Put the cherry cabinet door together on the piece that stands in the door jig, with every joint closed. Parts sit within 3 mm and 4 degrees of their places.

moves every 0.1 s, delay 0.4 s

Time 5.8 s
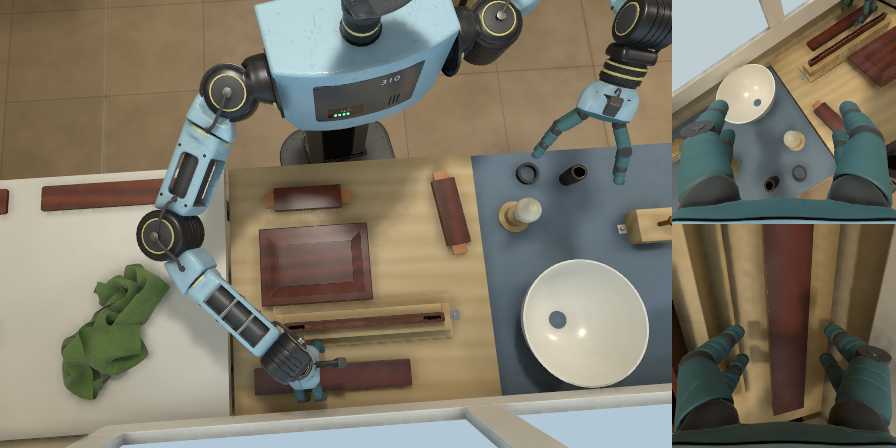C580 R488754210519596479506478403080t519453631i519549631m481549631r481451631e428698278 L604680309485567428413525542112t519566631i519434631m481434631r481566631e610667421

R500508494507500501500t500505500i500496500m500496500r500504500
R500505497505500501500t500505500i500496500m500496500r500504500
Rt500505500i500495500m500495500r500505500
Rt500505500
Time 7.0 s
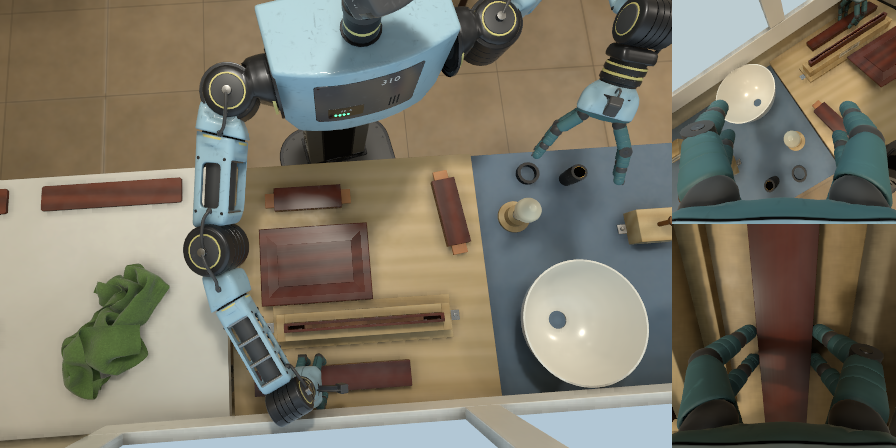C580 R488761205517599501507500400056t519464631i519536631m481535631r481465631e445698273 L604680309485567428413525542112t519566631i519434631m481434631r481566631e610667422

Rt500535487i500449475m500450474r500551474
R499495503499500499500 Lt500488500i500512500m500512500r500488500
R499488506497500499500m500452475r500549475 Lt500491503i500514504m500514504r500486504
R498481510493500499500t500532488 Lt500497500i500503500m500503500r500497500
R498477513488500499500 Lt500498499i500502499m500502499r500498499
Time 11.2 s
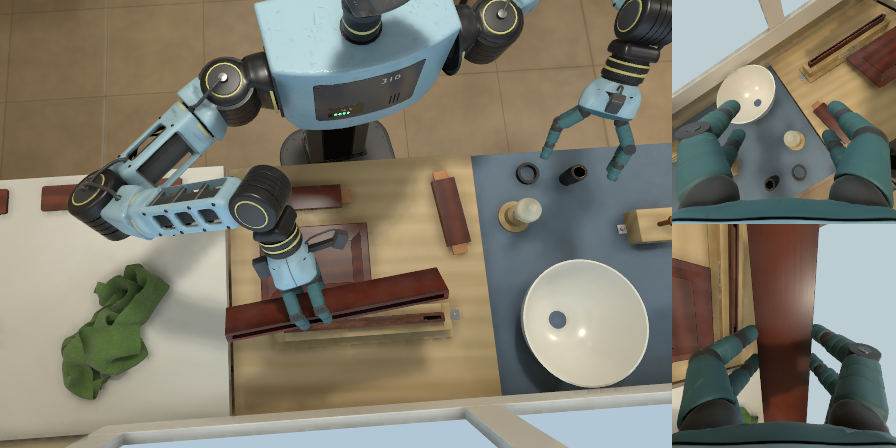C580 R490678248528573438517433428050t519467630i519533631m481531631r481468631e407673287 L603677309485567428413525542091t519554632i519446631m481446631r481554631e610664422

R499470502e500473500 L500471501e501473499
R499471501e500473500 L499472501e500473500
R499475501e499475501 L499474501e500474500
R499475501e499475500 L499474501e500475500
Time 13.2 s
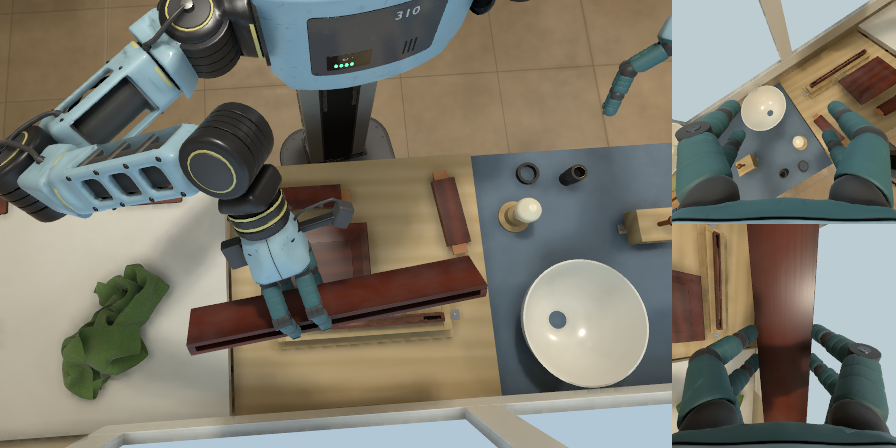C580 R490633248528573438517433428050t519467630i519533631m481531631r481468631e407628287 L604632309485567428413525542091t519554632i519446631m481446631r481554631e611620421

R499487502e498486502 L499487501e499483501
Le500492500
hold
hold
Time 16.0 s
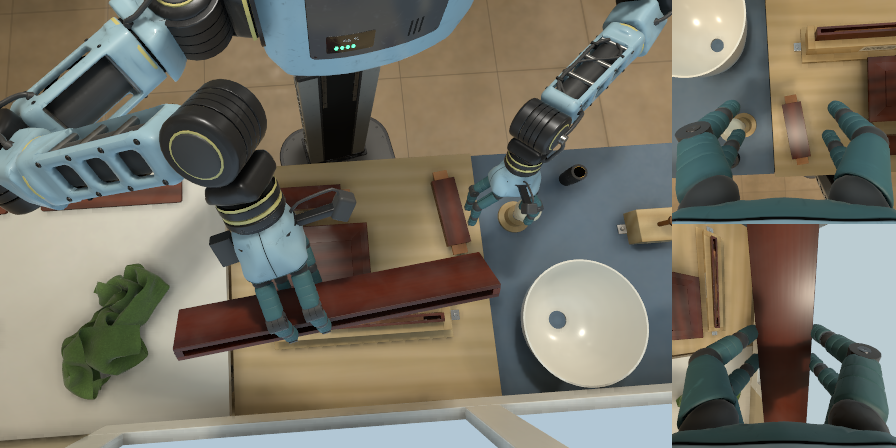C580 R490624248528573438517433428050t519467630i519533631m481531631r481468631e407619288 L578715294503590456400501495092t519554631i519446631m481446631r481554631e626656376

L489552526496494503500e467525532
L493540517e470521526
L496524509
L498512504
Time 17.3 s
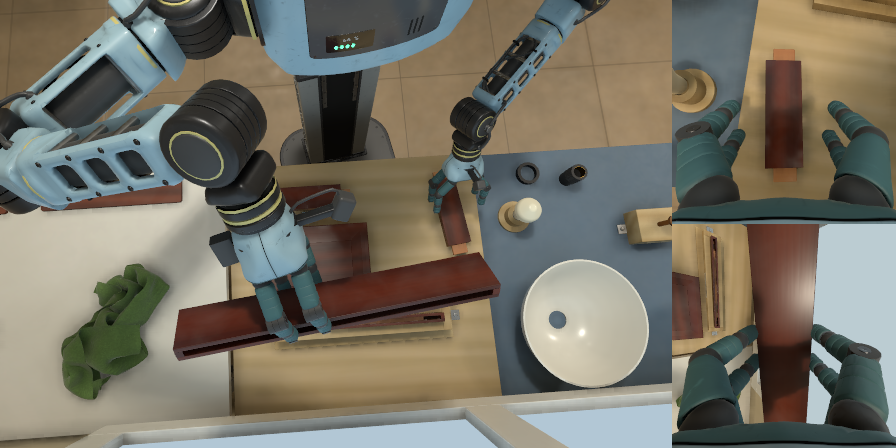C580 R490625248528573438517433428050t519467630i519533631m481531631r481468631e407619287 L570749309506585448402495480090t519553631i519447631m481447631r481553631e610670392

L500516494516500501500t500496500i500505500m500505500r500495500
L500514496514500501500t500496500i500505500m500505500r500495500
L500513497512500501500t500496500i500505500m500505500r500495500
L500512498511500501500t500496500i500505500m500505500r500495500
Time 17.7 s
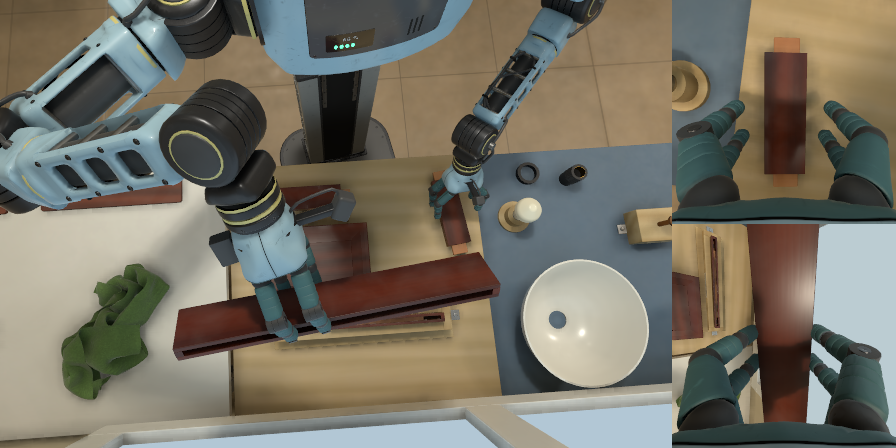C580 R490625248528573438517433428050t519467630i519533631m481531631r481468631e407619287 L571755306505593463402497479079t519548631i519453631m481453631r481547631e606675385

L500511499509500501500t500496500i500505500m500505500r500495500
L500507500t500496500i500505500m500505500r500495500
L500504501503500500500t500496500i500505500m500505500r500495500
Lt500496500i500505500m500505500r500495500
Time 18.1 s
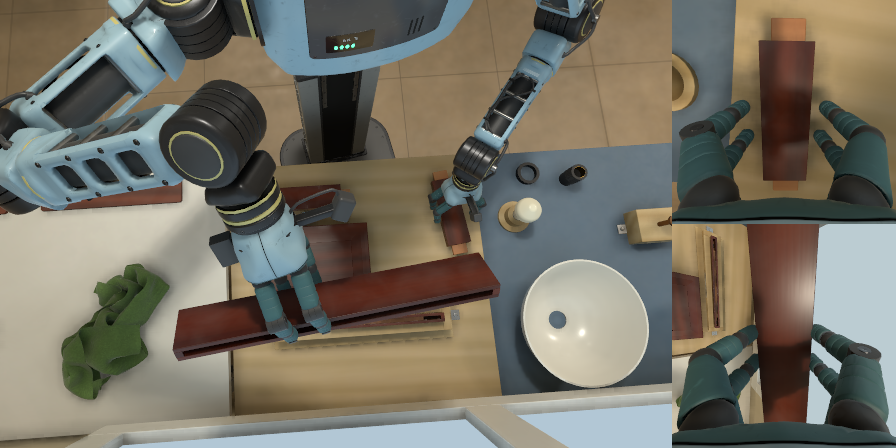C580 R490625248528573438517433428050t519467630i519533631m481531631r481468631e407619288 L571760305504597478402499479069t519543631i519458631m481458631r481542631e604678379

Lt500496500i500505500m500505500r500495500
L500500501t500495500i500505500m500505500r500495500
Lt500495500i500505500m500505500r500495500
Lt500500499i500500499m500505500r500499500
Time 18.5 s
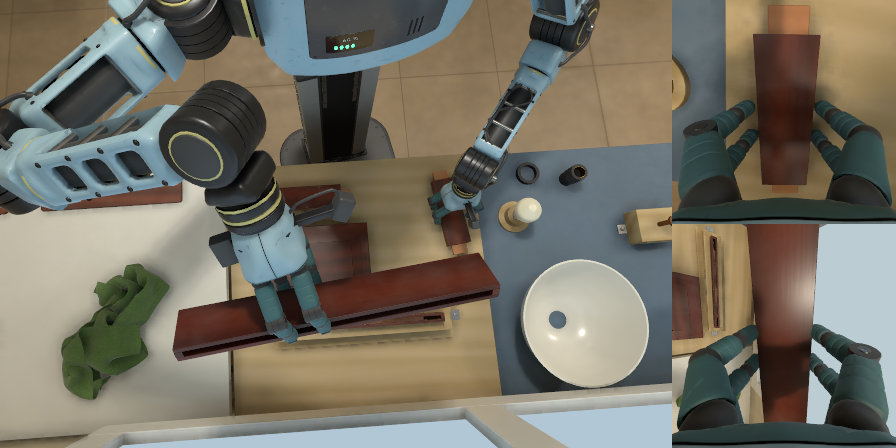C580 R490625248528573438517433428050t519467630i519533631m481531631r481468631e407619288 L571762304504598483402500479059t519539631i519463631m481463631r481537631e603679376

Lt500488497i500519496m500519496r500481496
Lt500474493i500538487m500537487r500462488
Lt500465487i500550475m500549475r500449475
Lt500466488r500450476
Lr500451476
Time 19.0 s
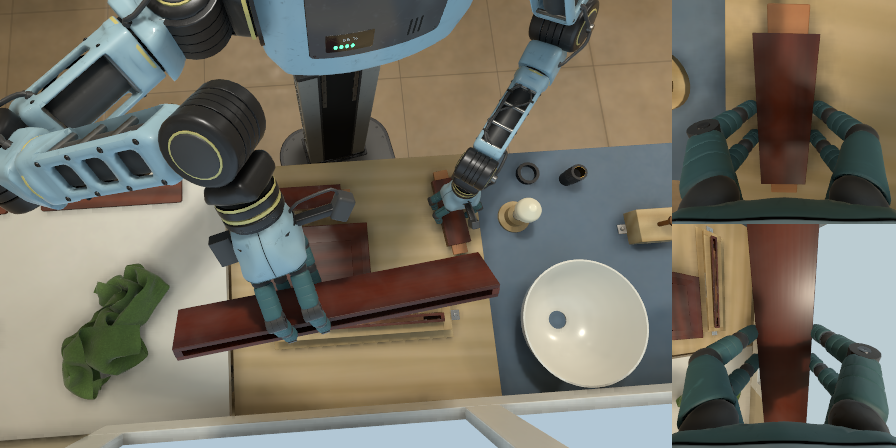C580 R490625248528573438517433428050t519467630i519533631m481531631r481468631e407619288 L570762305504599483402500479053t519535631i519466631m481467631r481535631e603680376

hold
hold
L501500501
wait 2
L501489501
L500479500499501500500
L500472497497504497500
L500473493494509493500
L499478486491517487500e506497492
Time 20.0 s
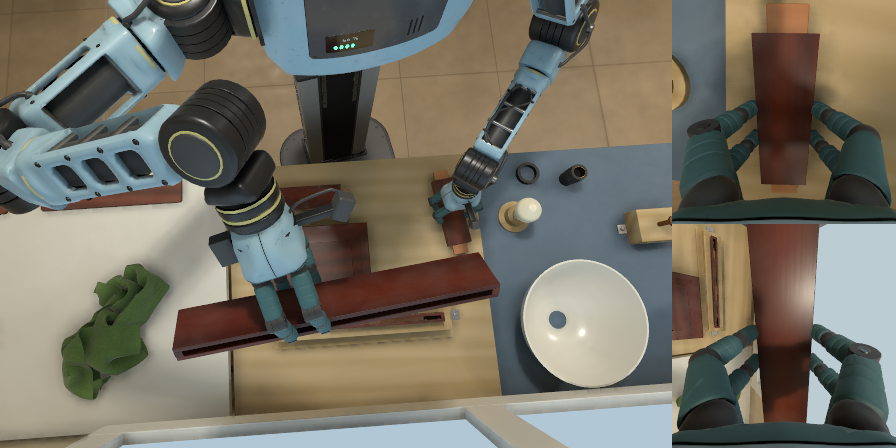C580 R490625248528573438517433428050t519467630i519533631m481531631r481468631e407619288 L571762305504599483402500479050t519533630i519467631m481468631r481533631e603679376

L498483481489524483500
L497486477489528479500
L496488475490530478500
L496488474492531477500
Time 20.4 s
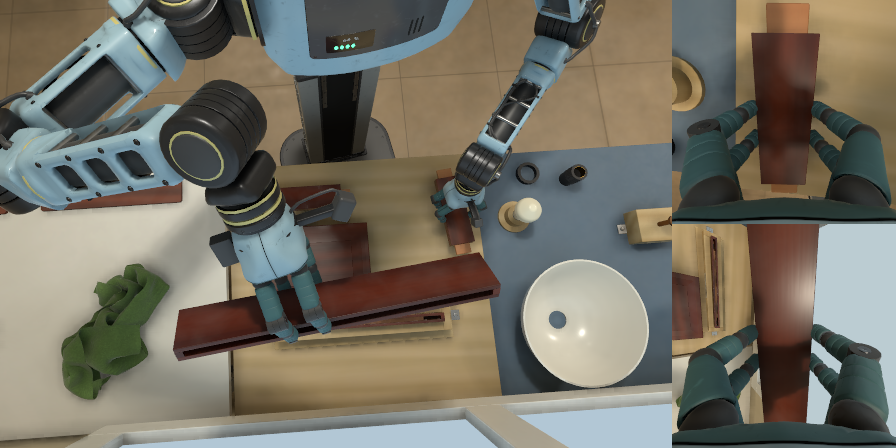C580 R490625248528573438517433428050t519467630i519533631m481531631r481468631e407619288 L571754303507598479401504485050t519533630i519467631m481468631r481533631e605678377

L496488474494531477500
L495487474496531476500
L495487474497531476500e500499476
L494486474498531476500e500498475
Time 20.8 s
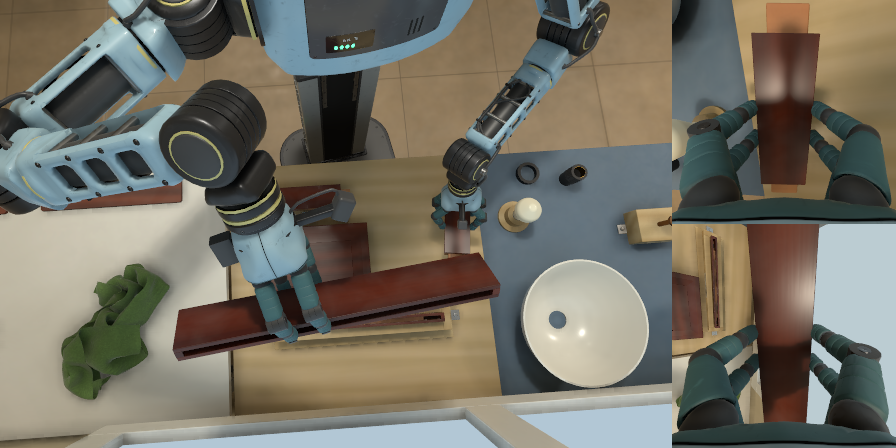C580 R490625248528573438517433428050t519467630i519533631m481531631r481468631e407619287 L570749295520591463405527514050t519533630i519467631m481468631r481533631e605678371

L494486474499530476500e500497475
L493486475500530475500e499497475
L493485475501529475500
L494485475501529474500
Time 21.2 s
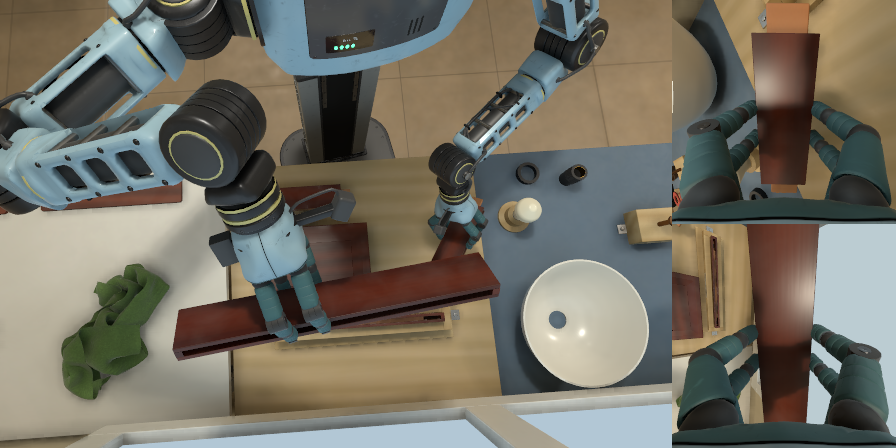C580 R490625248528573438517433428050t519467630i519533631m481531631r481468631e407619288 L569745285529582450426552544050t519533630i519467631m481468631r481533631e605678364

L493484475501529474500
L493484475502528473500
L492484476502528473500
L492484476502527472500
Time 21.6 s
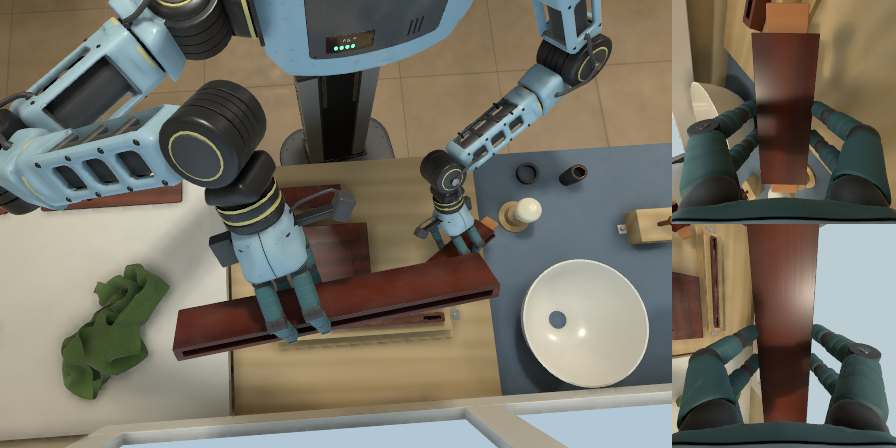C580 R490625248528573438517433428050t519467630i519533631m481531631r481468631e407619288 L567740276532573440463568563050t519533630i519467631m481468631r481533631e605677356

L491483477501527472500e499490475
L491483477500526471500
L491483478500526471500
L491484479499525470500
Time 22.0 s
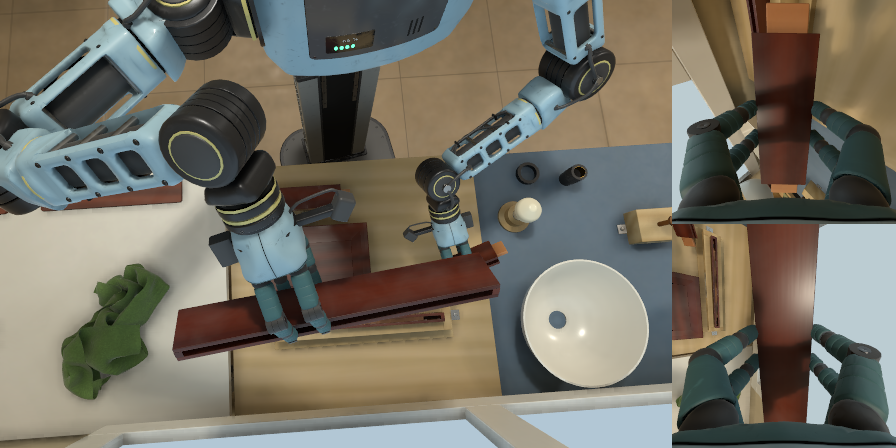C580 R490625248528573438517433428050t519467630i519533631m481531631r481468631e407619288 L564735267533565431507571570050t519533630i519467631m481468631r481533631e604675349

L490483479498525470500
L490484480496525470500
L490484481495524470500
L490485482493523469500e499489483
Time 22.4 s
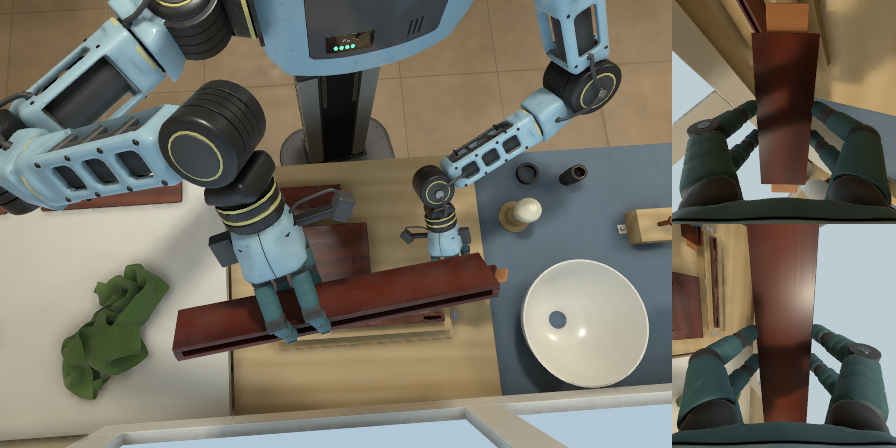C580 R490625248528573438517433428050t519467630i519533631m481531631r481468631e407619288 L561729259530555422551560562050t519533630i519467631m481468631r481533631e604672341

L490486482491522469500e499489483
L490488483489522471500e498490484
L491491484489520474500
L493496486490516479500
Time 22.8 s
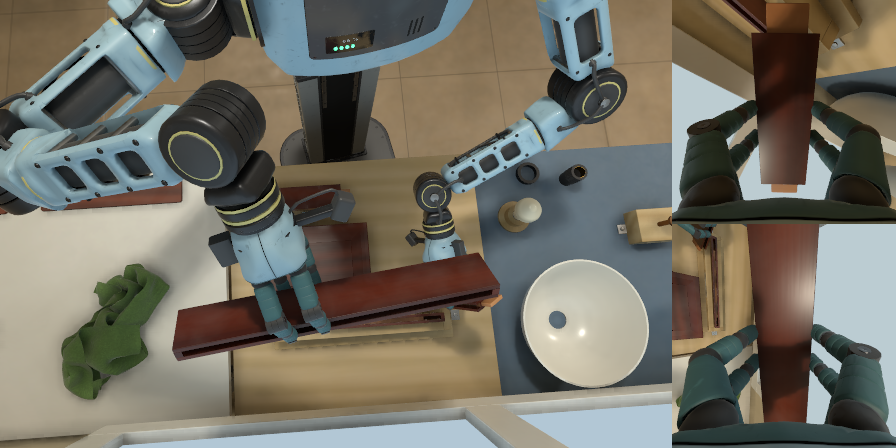C580 R490625248528573438517433428050t519467630i519533631m481531631r481468631e407619288 L558724251524542412583538541050t519533630i519467631m481468631r481533631e604669336

L495500489491511484500
L497502494494507491500
hold
L500500500t500468489i500549474
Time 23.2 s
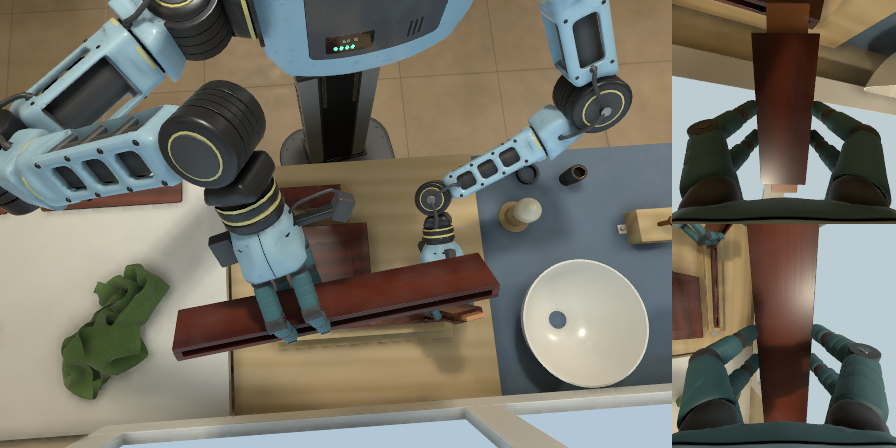C580 R490625248528573438517433428050t519467630i519533631m481531631r481468631e407619288 L554720245512525404598511515050t519533630i519467631m481468631r481533631e603666331

L500499501500500500500
hold
hold
L500500501
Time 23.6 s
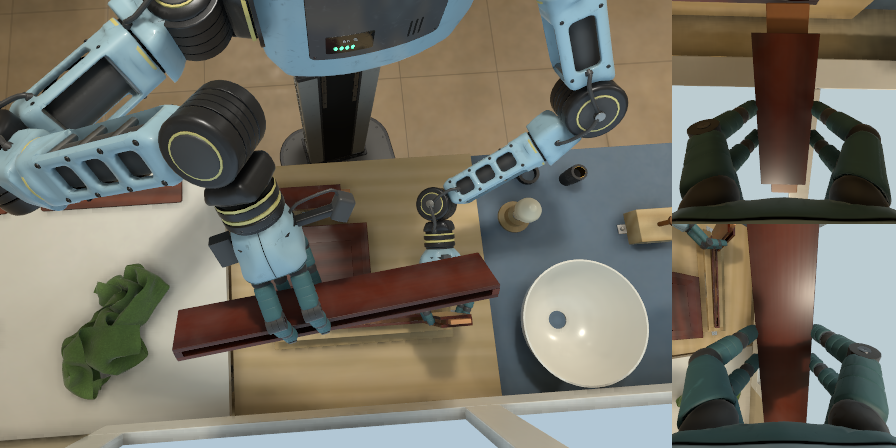C580 R490625248528573438517433428050t519467630i519533631m481531631r481468631e407619288 L553721242507517402600501507050t519533630i519467631m481468631r481533631e602666330

L500502501499501500500
L500505501
L500506501
L501507501
L501506501
L501506501
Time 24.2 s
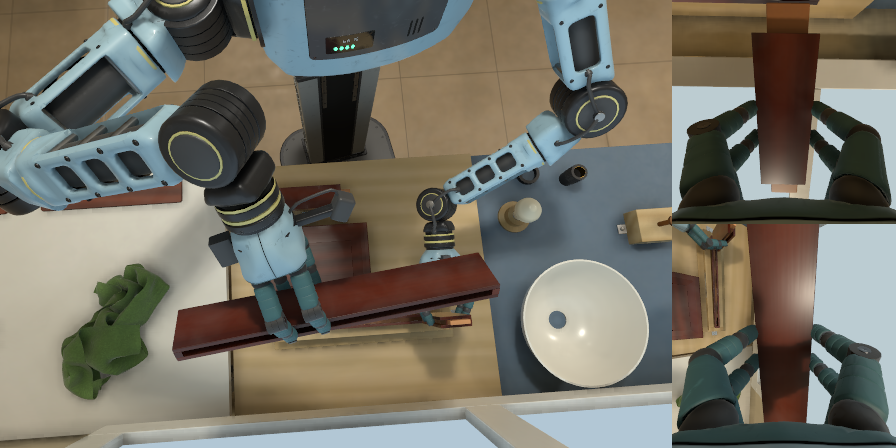C580 R490625248528573438517433428050t519467630i519533631m481531631r481468631e407619288 L553721242506517402600501507050t519533630i519467631m481468631r481533631e601667330

L500506501
L500506502
L500506502
L500506502
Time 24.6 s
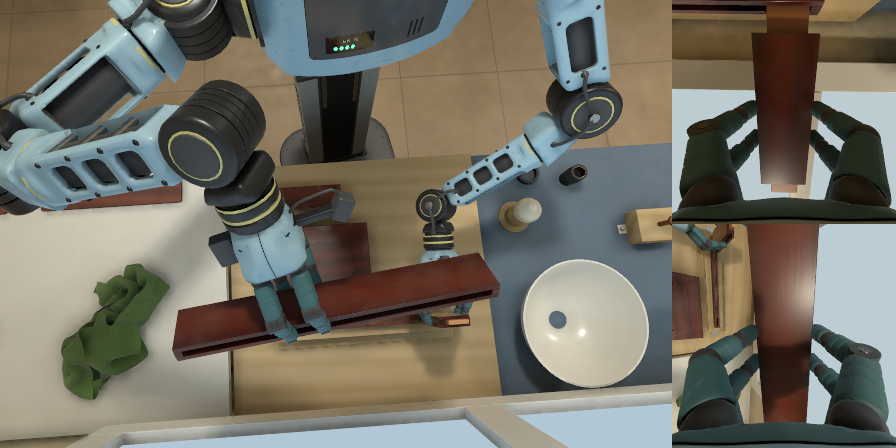C580 R490625248528573438517433428050t519467630i519533631m481531631r481468631e407619288 L553724242506517402600501506050t519533630i519467631m481468631r481533631e600668330

L501506501
L501506501
L500506501
L500505502
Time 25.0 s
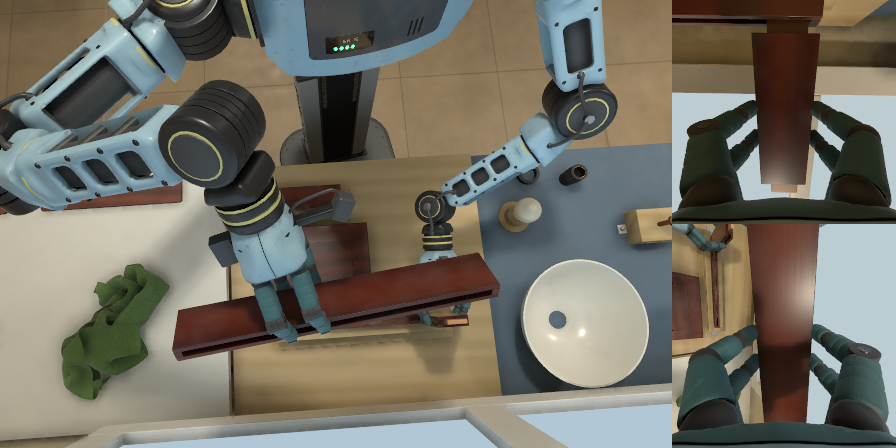C580 R490625248528573438517433428050t519467630i519533631m481531631r481468631e407619288 L553726242506517402600501506050t519533630i519467631m481468631r481533631e598669331

hold
hold
hold
L501502501501500500500
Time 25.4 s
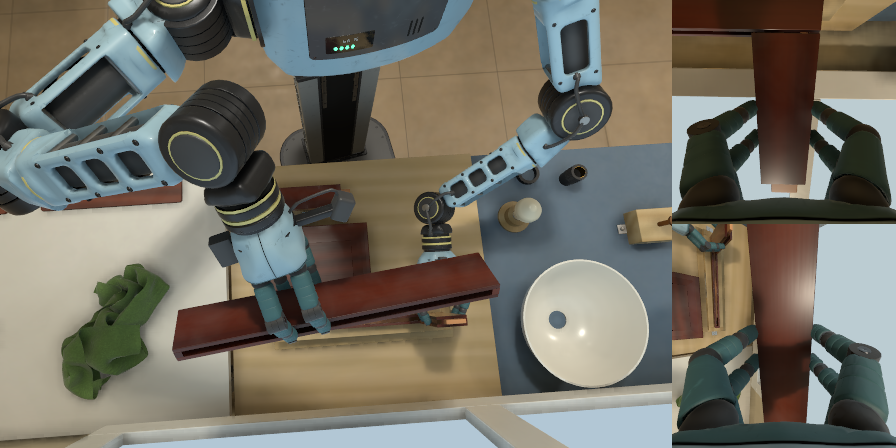C580 R490625248528573438517433428050t519467630i519533631m481531631r481468631e407619288 L553728242506516402600501506050t519533630i519467631m481468631r481533631e597670331

hold
L501499501500500500500
hold
hold
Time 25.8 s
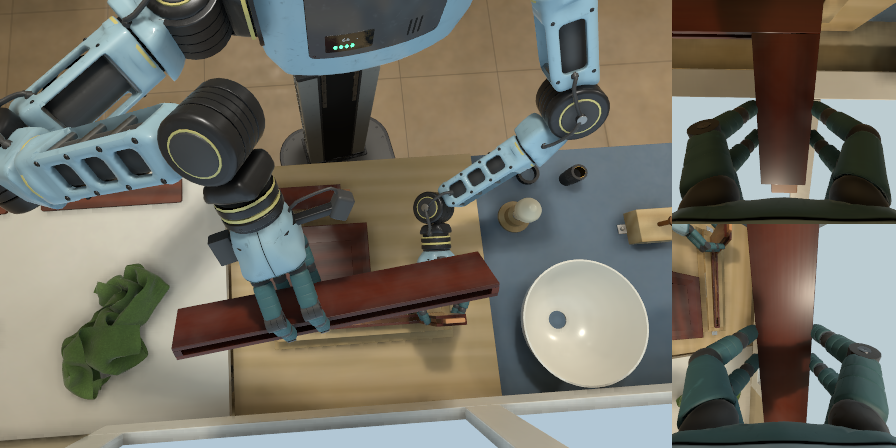C580 R489625248528573438517433428050t519467630i519533631m481531631r481468631e407619288 L553728242506516401600501506050t518533630i519467631m481468631r481533631e597670331

hold
Rt500532489i500451474
hold
Lt500469491i500548477m500546477r500453478
L500500501t500485497i500525493m500525493r500475493
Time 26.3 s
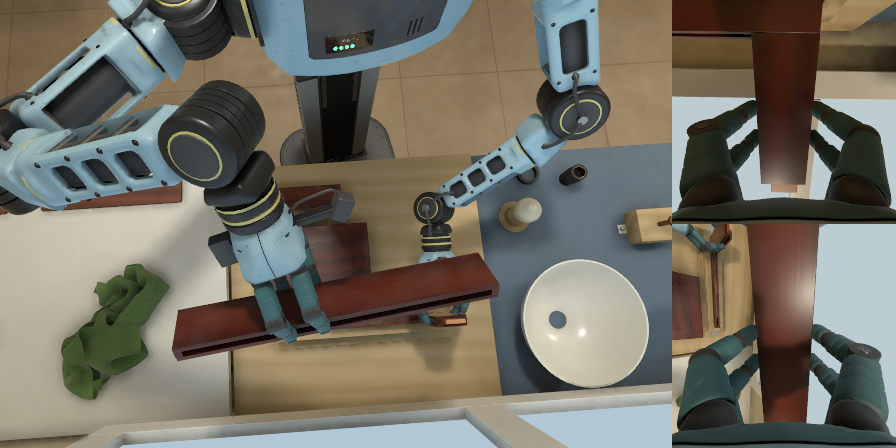C580 R490625247528573438517433428050t519467630i519533631m481531631r481468631e407619288 L553728242506516402600501506050t519533630i519467631m481468631r481533631e597670331

Lt500501500i500499500m500499500r500501500
Lt500502500i500498500m500498500r500502500
Lt500504500i500496500m500496500r500504500
Lt500511500i500488500m500487500r500511500
Lt500514501i500486500m500484500r500514500
Lt500509501i500490500m500489500r500509500
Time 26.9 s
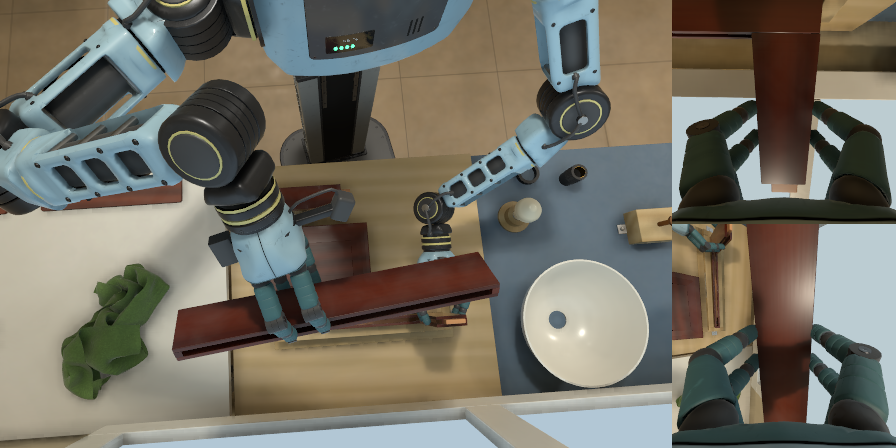C580 R490625248528573438517433428050t519467630i519533631m481531631r481467631e407619288 L553728242506516402600500506054t519536630i519465631m481466631r481536631e597670331

Lt500502500i500496500m500496500
Lt500499500
hold
hold
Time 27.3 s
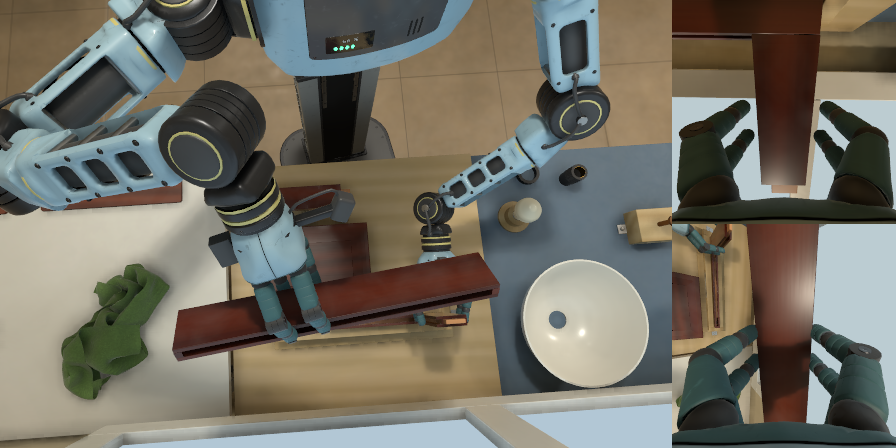C580 R490625248528573438517433428050t519467630i519533631m481531631r481467631e407619288 L553728242506516402600500506079t519548631i519454631m481453631r481547631e597670331

L500498511t500507500i500493500m500493500r500507500
L499496521501500500500
L497495532503498502500
L496495537506495506500
L493497537509490513500r500501500
L490500534512486520500
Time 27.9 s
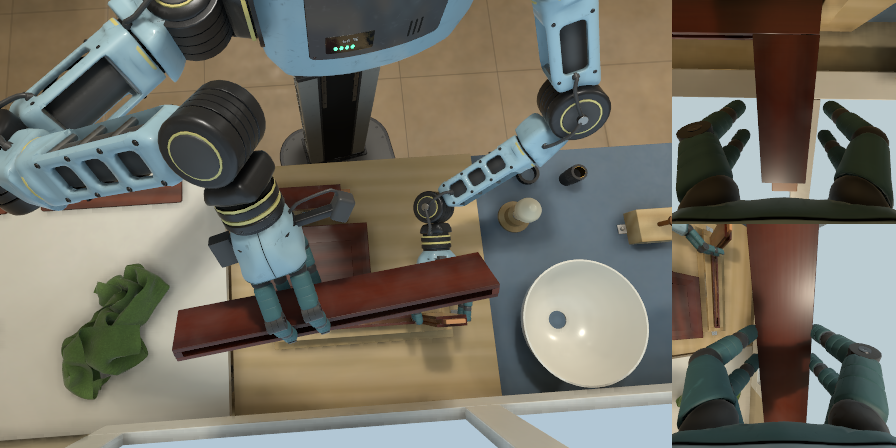C580 R489625247528573438517433428050t519467630i519533631m481531631r481467631e407619288 L553728244506517402600500506087t519552631i519449631m481449631r481552631e598670332

L488502531513483525500e498508511
L487504529512481528500e495509510
L487505530510481529500
L487506530509480529500
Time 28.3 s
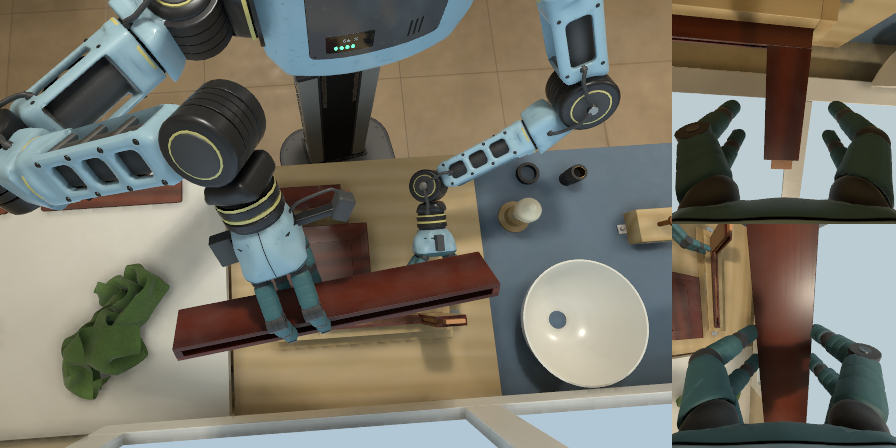C580 R490624248528573438517433428050t519467630i519533631m481531631r481467631e407619288 L551727256512527405598512516092t519554631i519446631m481446631r481554631e602671337

L487506531507480529500
L487507532506479529500
L487508533505478529500
L487508534505478529500
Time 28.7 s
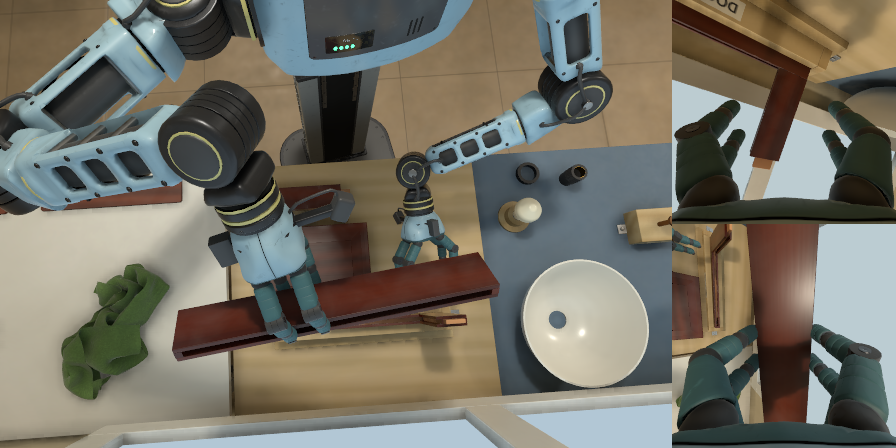C580 R489625248528573438517433428050t519467630i519533631m481531631r481467631e407619288 L547729266520544413584538539092t519554631i519446631m481446631r481554631e600674341

L487509535505477529500e491512521
L487509536504477528500e492511521
L487510537504477528500
L487510537505477527500
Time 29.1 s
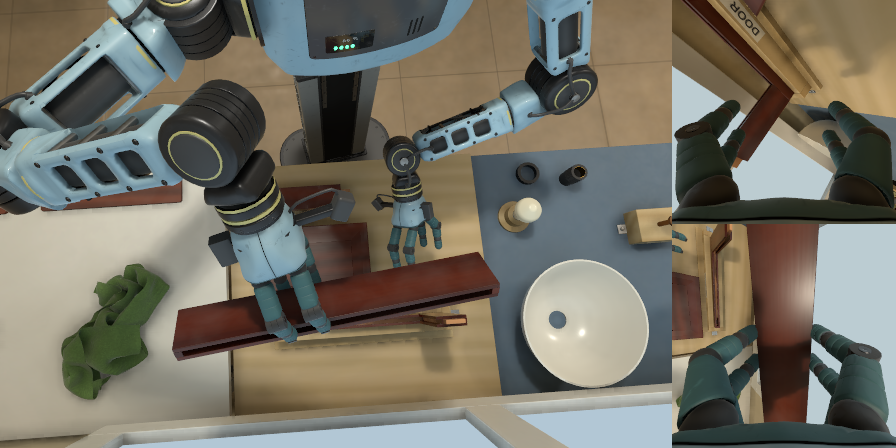C580 R490625248528573438517433428050t519467630i519533631m481531631r481467631e407619288 L542732277523558422554559560092t519554631i519446631m481446631r481554631e597679348

L488510535506477525500
L490510533506479523500
L492509527505483518500
L495507520504487514500
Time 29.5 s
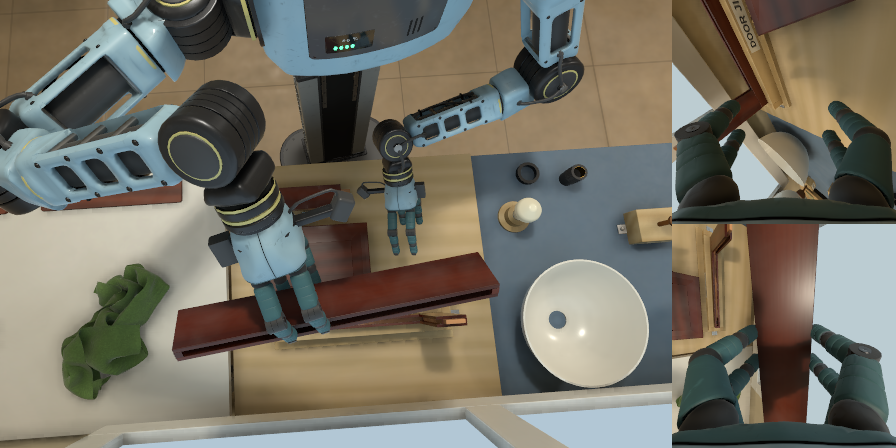C580 R489625248528573438517433428050t519467630i519533631m481531631r481467631e407619288 L538736289522569431516567572092t519554631i519446631m481446631r481554631e594683356

L497504513503492508500
hold
hold
hold
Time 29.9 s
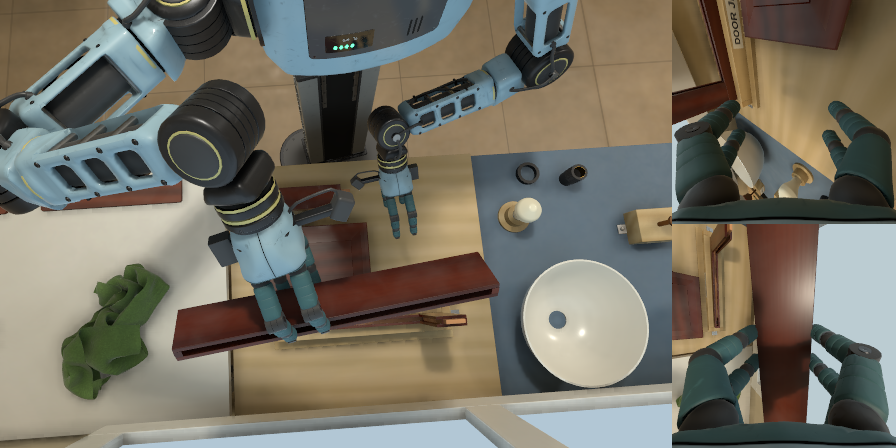C580 R489625248528573438517433428050t519467630i519533631m481531631r481467631e407619287 L534739298519578440485562577092t519554631i519446631m481446631r481554631e592685363

hold
B499499495
B496498482
B491496464
B487493449
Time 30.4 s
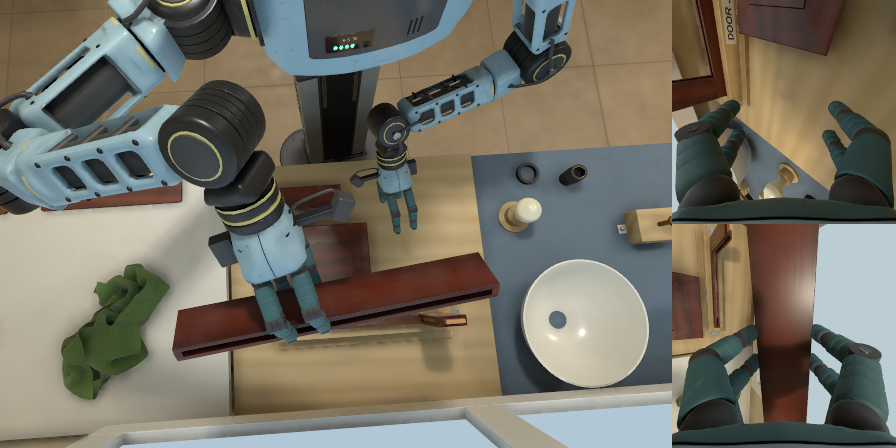C580 R490625248528573438517433428050t519467630i519533631m481531631r481467631e407619287 L534740300518579442480561577092t519554631i519446631m481446631r481554631e592685364

B484492439
B483492437
B485493441
B488494453
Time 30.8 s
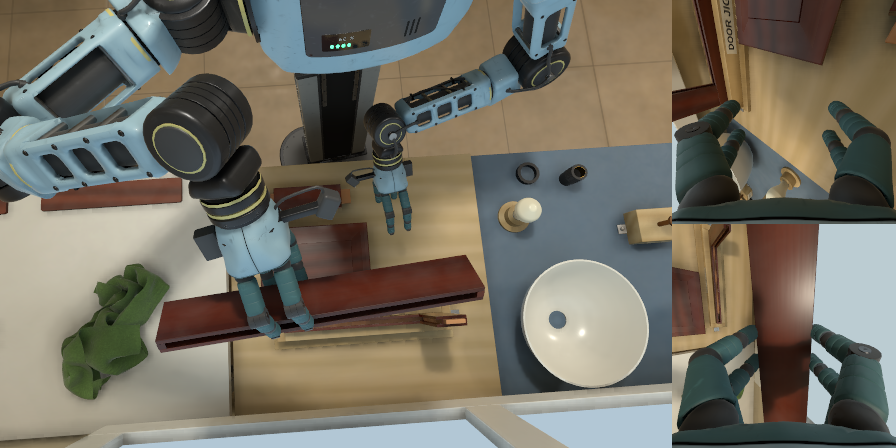C580 R480625251523573436512433427050t519467630i519533631m481531631r481467631e397619300 L528740299514580441485560578092t519554631i519446631m481446631r481554631e589685359

B492496469
B497498486
B500498487
B500496473
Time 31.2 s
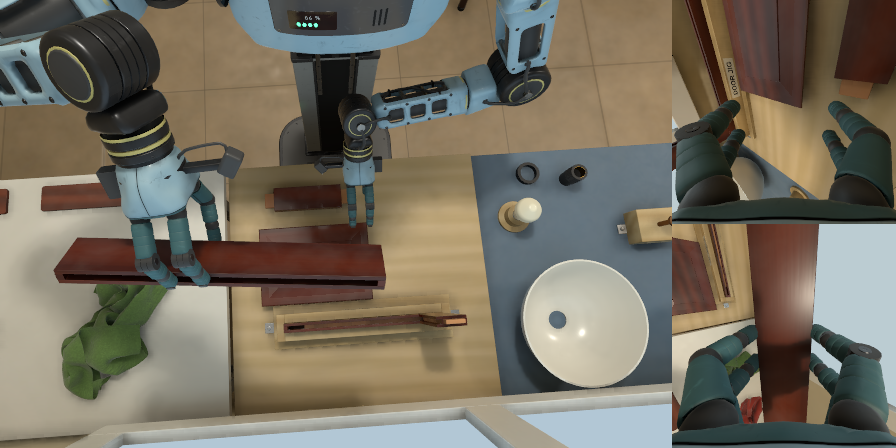C580 R452624264512573433498432426050t519467630i519533631m481531631r481467631e382619325 L509739303504579439500561579092t519554631i519446631m481446631r481554631e581685350

B499493454
B498491442
B498490437
B498490439
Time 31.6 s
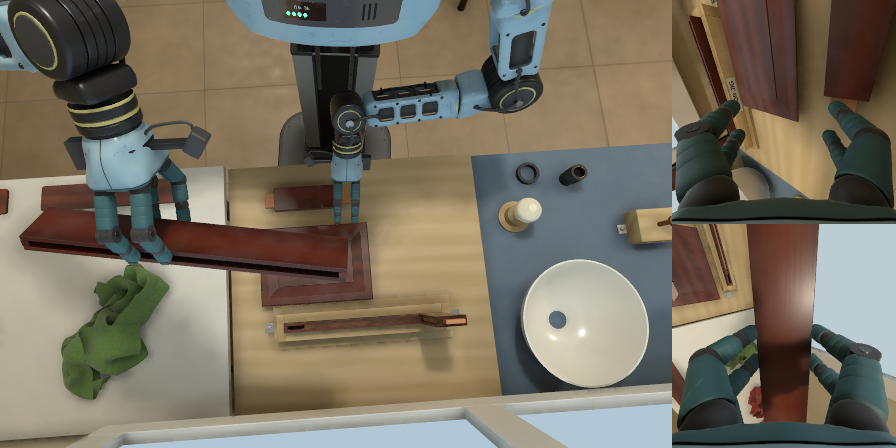C580 R446625267508573432495433426050t519467630i519533631m481531631r481467631e378619333 L504740304500580439504561579092t519554631i519446631m481446631r481554631e578685346

B499491448
B499494462
B500497480
hold
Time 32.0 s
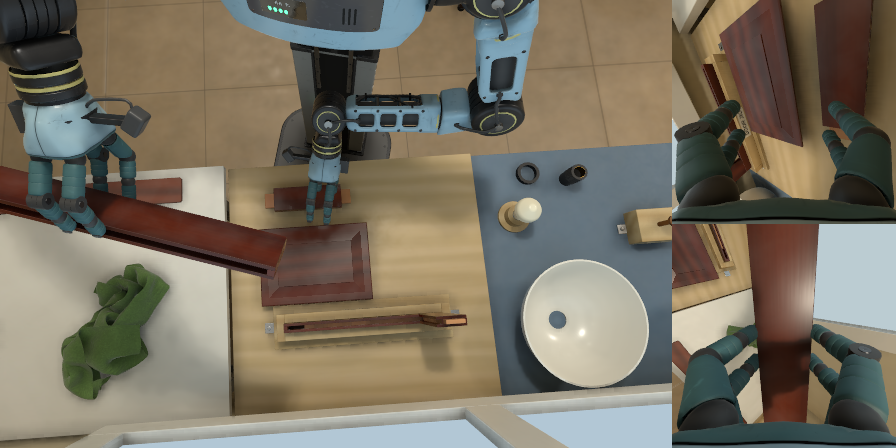C580 R423625280496573432482432429050t519467630i519533631m481531631r481467631e367619356 L487739305490579440518561577092t519554631i519446631m481446631r481554631e567685334

hold
hold
hold
hold
